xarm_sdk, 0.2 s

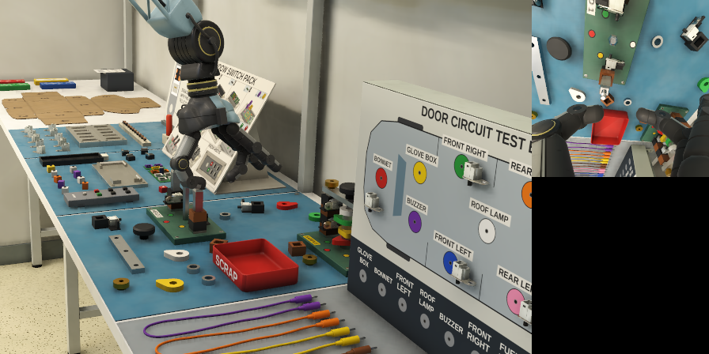R 672 -4 119, 9 -19 -98, 100 4 8, 49, tips 0 -37 158, 30 125 157, 0 35 160, -30 124 157. Base. Camera -37 -1268 564, 52 80 -28, 84 -54 4
arm.set_servo_cartesian([672.5, -4.1, 119.0, 175.4, 11.0, 91.7])
arm.set_gripper_position(271)
arm.move_thumb(0.0, -37.3, 157.8)
arm.move_index(30.3, 124.7, 156.9)
arm.move_middle(0.0, 34.6, 159.8)
arm.move_ring(-30.3, 124.4, 157.3)
base.move(0.0, 0.0, 0.0)

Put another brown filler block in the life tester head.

arm.set_servo_cartesian([692.6, -31.2, 107.9, 175.1, 8.5, 102.9])
arm.set_gripper_position(272)
arm.move_thumb(0.0, -37.2, 157.8)
arm.move_index(30.3, 124.7, 156.7)
arm.move_middle(0.0, 35.4, 160.0)
arm.move_ring(-30.3, 123.8, 157.7)
